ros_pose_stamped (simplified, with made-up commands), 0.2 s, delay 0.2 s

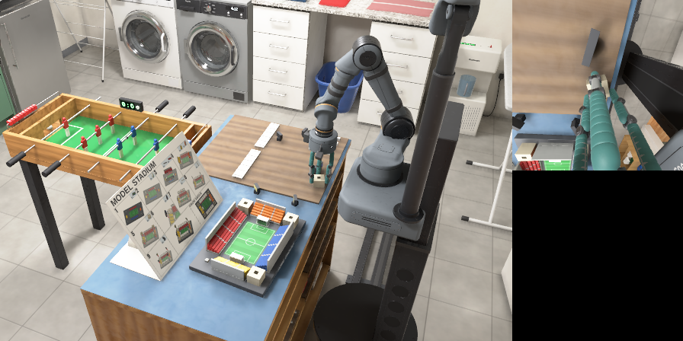R 286 -85 42, 0 0 -100, -62 -78 0, 49. Base. Camera -68 1370 1173, 31 -74 -60, -92 -39 1
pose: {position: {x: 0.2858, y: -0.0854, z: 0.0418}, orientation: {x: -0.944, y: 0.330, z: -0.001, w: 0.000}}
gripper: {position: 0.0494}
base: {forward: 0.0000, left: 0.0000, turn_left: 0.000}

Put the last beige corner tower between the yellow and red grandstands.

pose: {position: {x: 0.2930, y: -0.0687, z: 0.0617}, orientation: {x: -0.948, y: 0.318, z: -0.001, w: 0.000}}
gripper: {position: 0.0398}
base: {forward: 0.0000, left: -0.0002, turn_left: 0.000}
